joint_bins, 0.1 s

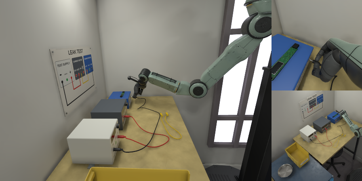R joints 12 31 78 -32 -82 80, 740 -244 41, 34 1 -94, 2 -100 0, 0, tips 21 38 129, 25 62 132, 8 54 75, -13 52 67. Torso joints 639. Camera 567 820 457, 14 -94 -32, -99 -13 -5

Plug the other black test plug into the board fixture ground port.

128 127 130 128 127 127 0 128 128 128 128 128 128 128 128 128 128 128 128 128
